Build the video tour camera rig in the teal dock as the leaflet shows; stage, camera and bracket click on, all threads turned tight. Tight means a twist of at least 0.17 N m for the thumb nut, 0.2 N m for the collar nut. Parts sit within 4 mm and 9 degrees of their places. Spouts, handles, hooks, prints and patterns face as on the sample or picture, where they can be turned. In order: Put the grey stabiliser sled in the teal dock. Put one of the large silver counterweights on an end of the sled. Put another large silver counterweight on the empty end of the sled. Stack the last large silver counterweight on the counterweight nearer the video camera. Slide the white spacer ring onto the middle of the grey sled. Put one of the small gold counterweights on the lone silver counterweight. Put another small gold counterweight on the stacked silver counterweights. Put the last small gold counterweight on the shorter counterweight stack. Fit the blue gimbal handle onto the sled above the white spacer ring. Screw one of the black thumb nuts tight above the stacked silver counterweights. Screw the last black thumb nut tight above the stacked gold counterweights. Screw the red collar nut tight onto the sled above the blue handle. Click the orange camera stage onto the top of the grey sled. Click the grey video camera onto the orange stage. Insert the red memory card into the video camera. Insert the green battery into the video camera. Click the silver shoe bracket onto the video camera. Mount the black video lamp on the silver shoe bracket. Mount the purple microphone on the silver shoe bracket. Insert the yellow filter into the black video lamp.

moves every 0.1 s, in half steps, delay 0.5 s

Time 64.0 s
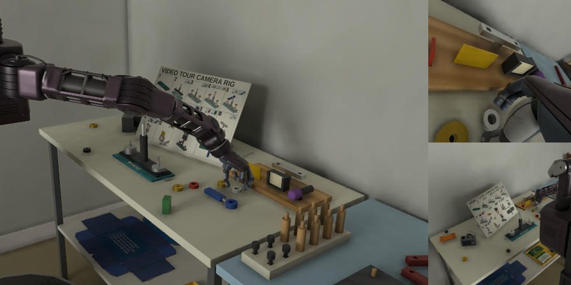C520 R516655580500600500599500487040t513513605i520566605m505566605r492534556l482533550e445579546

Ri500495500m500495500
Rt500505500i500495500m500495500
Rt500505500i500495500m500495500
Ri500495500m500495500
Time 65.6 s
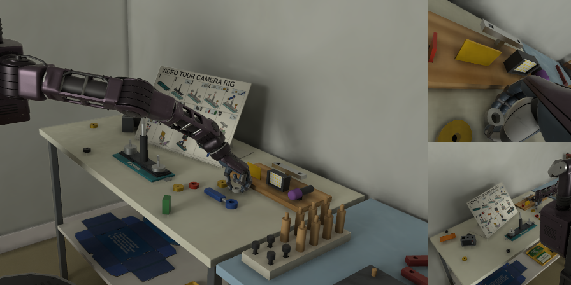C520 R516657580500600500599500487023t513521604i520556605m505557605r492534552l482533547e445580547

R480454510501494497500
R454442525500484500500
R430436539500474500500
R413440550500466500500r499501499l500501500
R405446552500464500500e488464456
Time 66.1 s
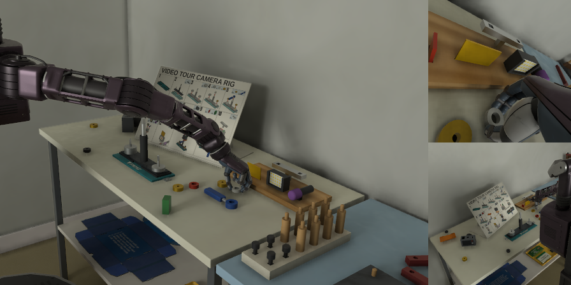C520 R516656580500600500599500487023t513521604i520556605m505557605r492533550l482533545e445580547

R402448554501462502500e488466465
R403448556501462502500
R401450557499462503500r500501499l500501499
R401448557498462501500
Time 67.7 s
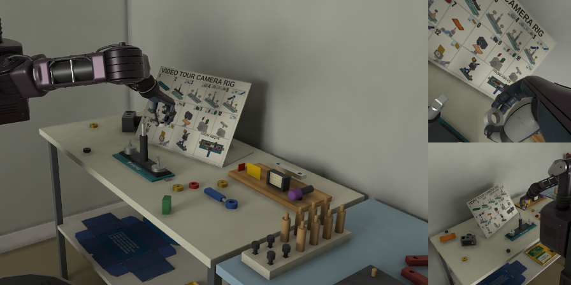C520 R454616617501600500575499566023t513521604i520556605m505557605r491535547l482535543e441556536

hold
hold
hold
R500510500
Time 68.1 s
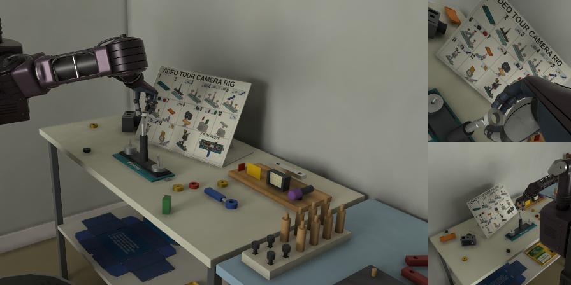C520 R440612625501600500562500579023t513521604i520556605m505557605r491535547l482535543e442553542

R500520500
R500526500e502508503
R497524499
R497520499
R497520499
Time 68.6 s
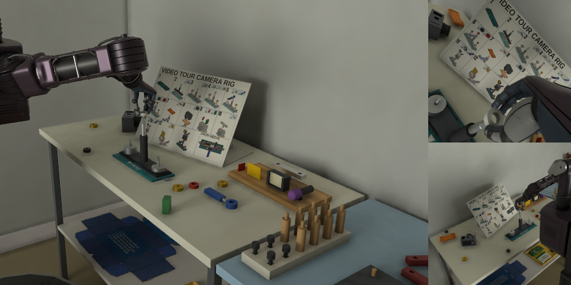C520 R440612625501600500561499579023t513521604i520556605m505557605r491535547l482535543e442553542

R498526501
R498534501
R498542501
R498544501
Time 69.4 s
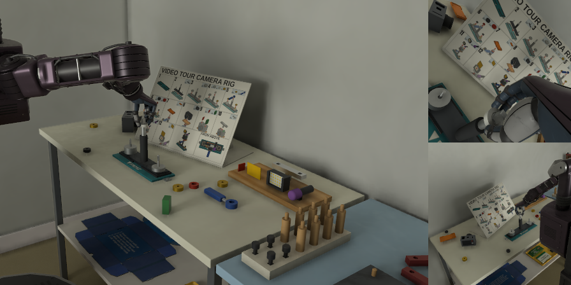C520 R440623625501600500561499579023t513521604i520556605m505557605r491535547l482535543e444557544

hold
Rt501509498i499496499m500495498r500501500
Rt500503500i500499500m500498500
R498500501t500499500i500501500m500501500r500499500
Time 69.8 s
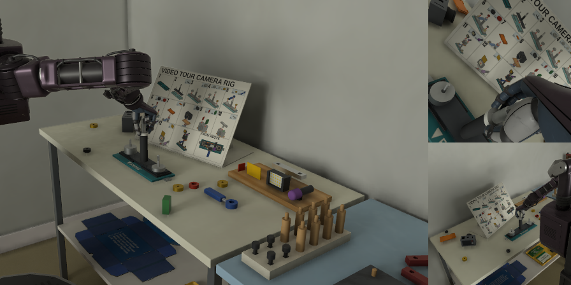C520 R440629625500600500561500579023t513521604i520556605m505557605r491535547l482535543e445562545

Rt500497500i500503500m500503500r500499500
Rt500495500i500505500m500505500
Rt500493500i500508500m500508500r500500503l500499503
Rt500495500m500506500r500499503
Rr500499506l501498505
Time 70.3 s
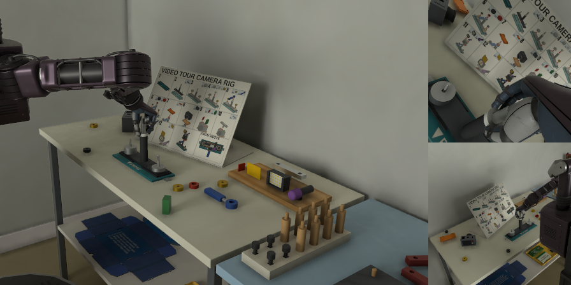C520 R440629625500600500561500579024t513520605i520556605m505557605r492536547l482535543e445562545

Rl500500503
hold
R497496499r500500502l500500501
R497484499r500500502l500500501
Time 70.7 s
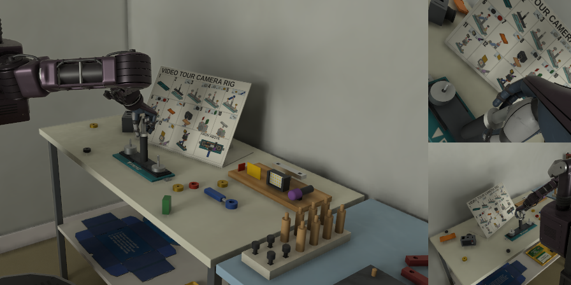C520 R440630625500600500561500579036t513515605i520563605m505564606r492534548l482535544e445562545

R502472499
R520468490500508500500l500500501
R542472477500516500500t500499500i500501500m500501500l501499502
R569496463500524500500e491494459
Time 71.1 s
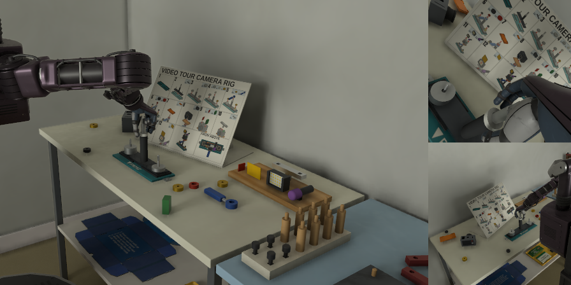C520 R440630625500600500561500579040t513513605i520565605m505566605r492534553l482534548e445562545

R587518455500530500500t500498500i500502500m500501500e492508460
R594532451500532500500t500499500
R596536450497534499500t500498500m500501500
R595536448497534499500t500499500
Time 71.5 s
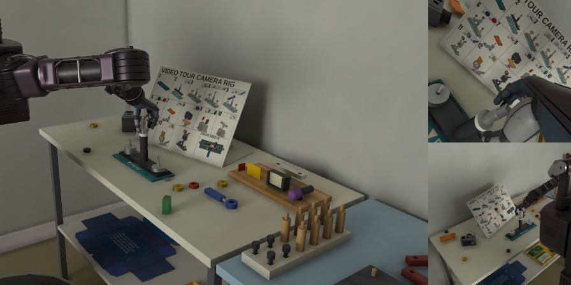C520 R442625624500600500563500577040t513513605i520566605m505566605r492534555l482534549e444560544

R594534451499532498500t500498500i500501500m500502500
R596534450500532500500t500499500
R596536450500534500500t500499500i500502500
R594536451499534498500t500499500m500501500
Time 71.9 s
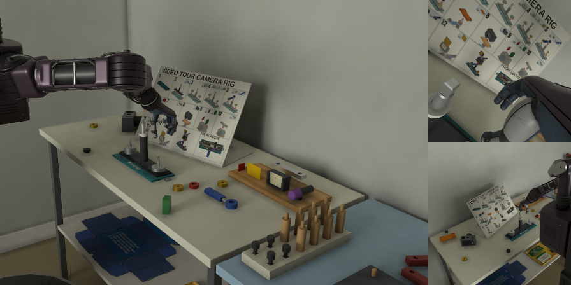C520 R459628615500600500577500563043t513512605i520567605m505567605r492533555l482533550e442561536

R592536452499532498500m500501500e506512517
R592538452499532498500t500499500
R587538455501530497500t500499500i500501500m500501500
R569540463501526497500t500499500
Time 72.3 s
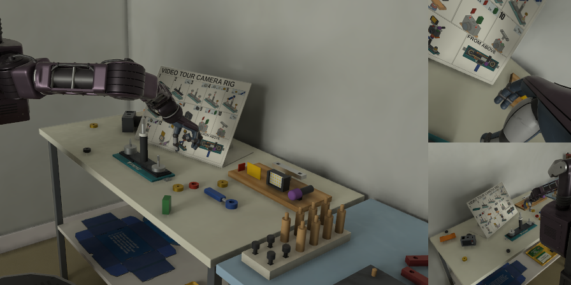C520 R479635604499600500590501545046t513510605i520568605m505569605r492533555l482533550e442566533

R547536474499518498500
R523522488
hold
R498498501502500499500
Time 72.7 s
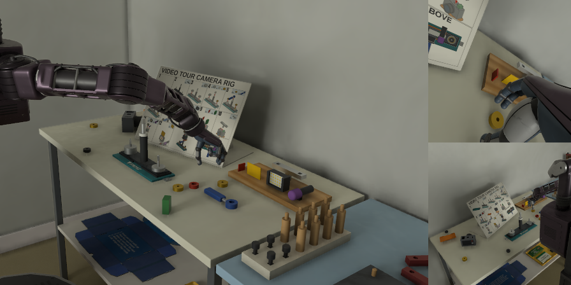C520 R497643594499600500597501524048t513509605i520569605m505570605r492533555l482533550e443569536

hold
hold
R498516501
R498534501499500498500i500499500m500499500
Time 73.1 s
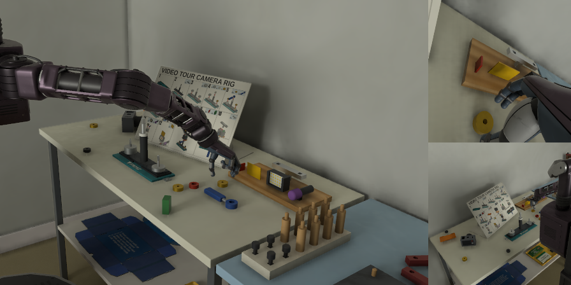C520 R506649590499600499599501513049t513509605i520570605m505570605r492533555l482533550e444573540

R498538501t500505500i499497500m500497500l500500499
R497530502t500504500i500496500m500496500l500500499
R496516500t500506500i500497500
Rt500499500i500499500m500499500l500500501
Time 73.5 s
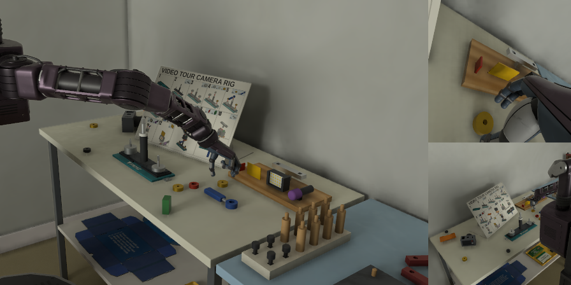C520 R506649590499600500599500513049t513509605i520570605m505570605r492533555l482533550e444573540

Rt500499500l500500501
Rt500504500i500495500m500495500
Rt500505500
Ri500495500m500495500
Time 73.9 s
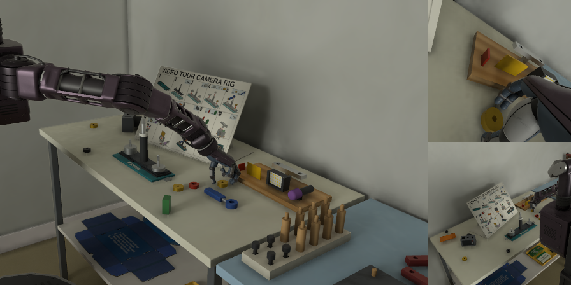C520 R506656590500600500599500513043t513512605i520567605m505567605r492533555l482533550e445577542

Rt500504500i500495500m500495500
Rt500504500i500495500m500495500
Rt500504500i500495500m500495500
Rt500502500i500499500m500499500
Rt500508498i499498499m500497498r500500499l500500499
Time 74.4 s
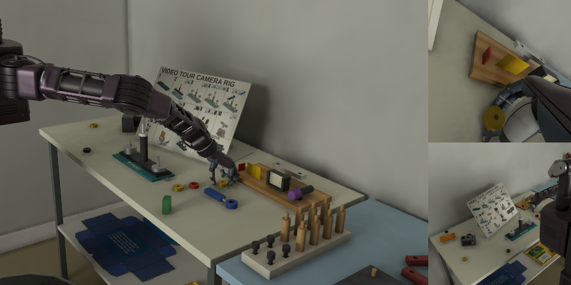C520 R506657590500600500599500513036t513515605i520563605m505563605r492533555l482533550e445577542

Rt501514497i499495499m500495498r500500498l500500498
Rt501516496i499493498m500493497r500500497l501500498
Rl501500498
Rt501515496i499492498m500491497r500500498l501500498
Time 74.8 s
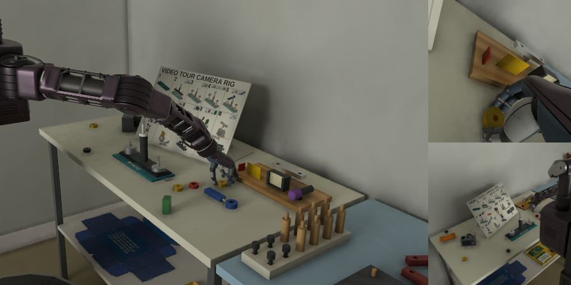C520 R506657590500600500599500513029t513517605i520558606m505558606r492533555l482533550e445577542

Rr500500498
Rr500500498l500500498
hold
Rr500500498l500500498
R498490501
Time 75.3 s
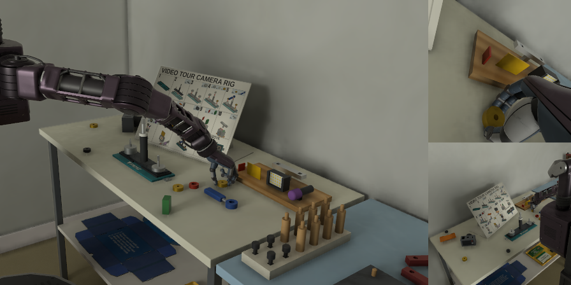C520 R506657590500600500599500513026t513520604i520558605m505558605r492533552l483533547e445577542

R498476501
R483460506500496500500r500501498l500501498e493486474
R454448513500488500500e491480459
R426450521500480500500
R408456530500474500500
R398462533500472500500m500492498r499501499l500501500
R394466533500470500500
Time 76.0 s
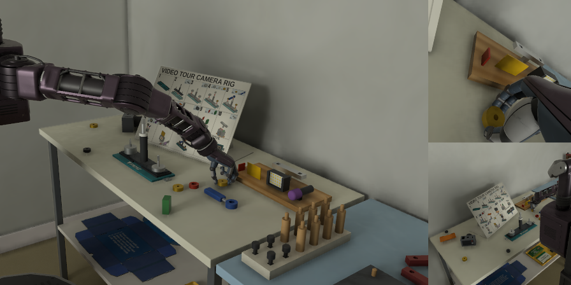C520 R506655590500600500599500513026t513520604i520558605m505558605r492533549l482533545e445577542

R394468533500470500500
R396470532501470502500
R395470535501470502500r500501500
R394474533499470503500
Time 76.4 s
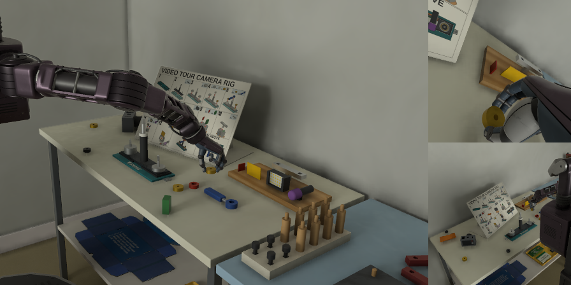C520 R494646594500600500597500525026t513520604i520558605m505558605r492534548l482534543e442573533

R405484532498474501500
R428498524500480500500e503494510
R454504516501486502500
R476504507
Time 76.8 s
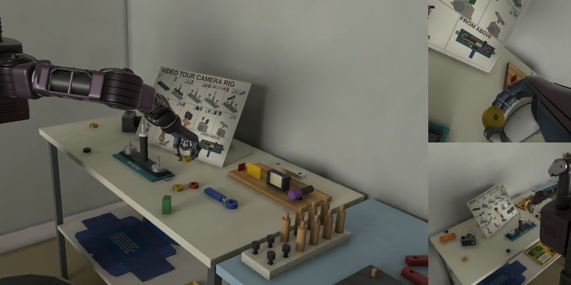C520 R474640600501600500590499543026t513520604i520558605m505558605r491535547l482535543e440571528

R492500502
hold
hold
hold
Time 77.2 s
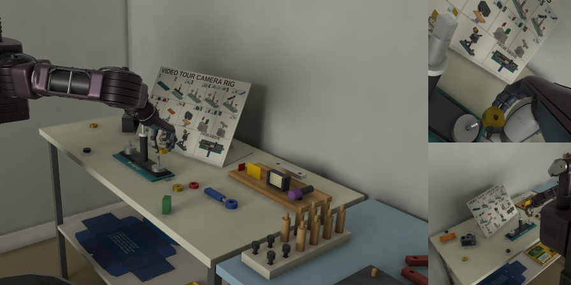C520 R456637606501600500581499558026t513520604i520558605m505558605r491536547l482535543e441570528

R498508501498500497500
R500516500497500495500
R500522500497500495500
R498524501
R498534501
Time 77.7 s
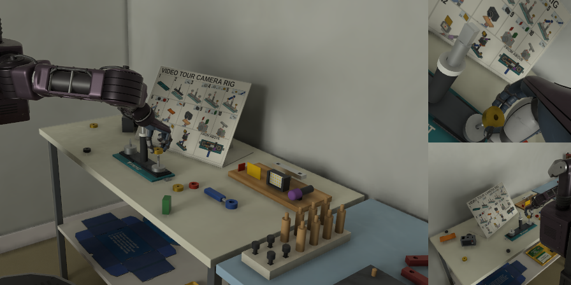C520 R454637607500600500579500561026t513520604i520558605m505558605r491536547l482535543e441569529

R498542501
R497540499
R497528499
R498514501
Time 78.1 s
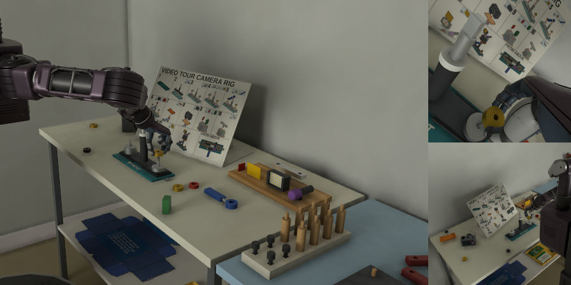C520 R454640607502600499579499561026t513520604i520558605m505558605r491536547l482535543e441571530

hold
hold
hold
Rt501508499i499496500m500496499
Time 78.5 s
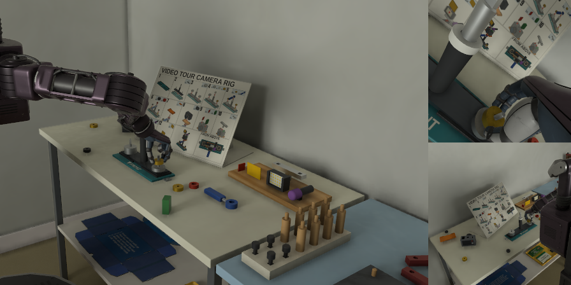C520 R454647607503600499579499561026t513520604i520558605m505558605r491536547l482535543e442574532

Rt500499500i500499500m500499500
Rt500498500i500502500m500502500
Rt500496500i500504500m500504500
Rt500493500i500509500m500510500r500500501l500500501
Ri500507500m500508500r500498503l500499503
Rt500496500r500499505
Rm500501500r500499503l501498504
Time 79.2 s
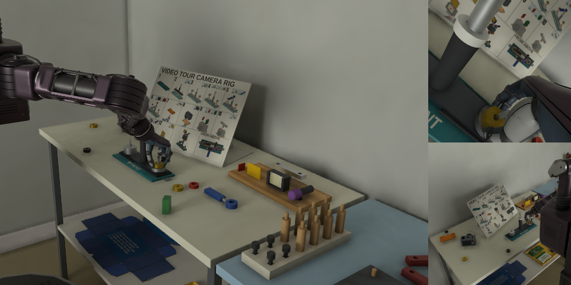C520 R454649607503600499579499561029t513518605i520559606m505559606r491536547l482535543e442575533

Rr500500502l500500503
Rr500500502
R498492501l500500501
R498480501m500499499r500500502l501500501
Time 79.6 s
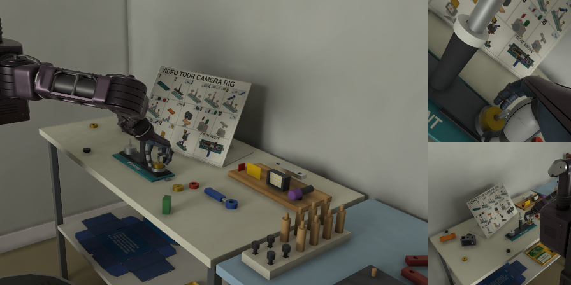C520 R454649607503600499579499561043t512512605i520567605m505568606r491534549l481534545e442575533

R501460502500498500500m500500499r500500502
R504440507
R513426522500492500500t500499500i500501500m500501500l500499501
R528424544499482503500r500500501
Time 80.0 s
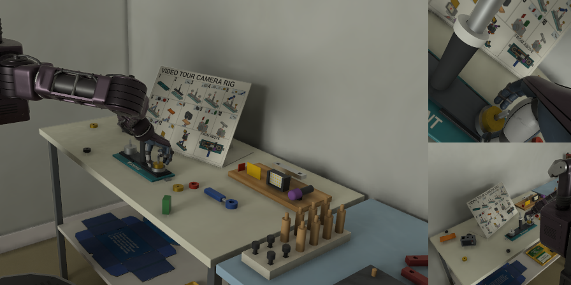C520 R454649607503600499579499561044t512511605i520567605m505568606r491534553l481534548e442575533

R543432560499474503500t500498500i500502500m500502500e508456533
R552450571501472502500e511460549
R550472568501474502500t500498500i500502500m500502500
R536494553501478502500
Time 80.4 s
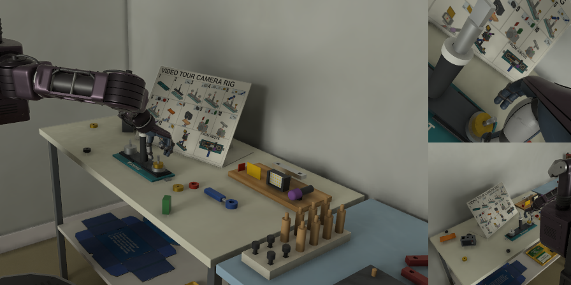C520 R455641608503600499579499562044t512511605i520567605m505568605r492534555l482534549e442572531

R521504532503486501500
R507506512
hold
hold
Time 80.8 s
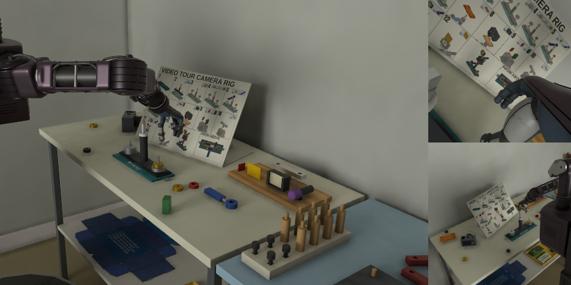C520 R464629619501600499567500574048t512509605i520569605m506569605r492534555l482533550e443564537

hold
hold
B500503503
B500512513
